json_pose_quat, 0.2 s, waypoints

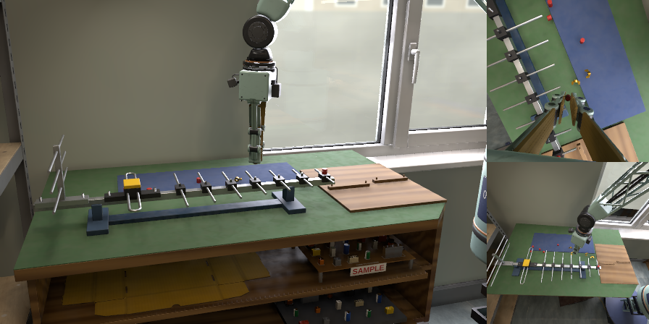R 693 -312 921, 2 -1 -100, -49 -87 0, 14. Base. Camera 1046 933 1293, -23 -93 -29, -97 24 0
{"arm": {"position": [0.693, -0.312, 0.921], "rotation": [0.004, 0.968, -0.252, 0.011], "gripper": 0.014}, "base": [0.000, 0.000, 0.000]}

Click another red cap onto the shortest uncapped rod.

{"arm": {"position": [0.652, -0.270, 0.931], "rotation": [-0.001, 0.968, -0.252, -0.001], "gripper": 0.000}}
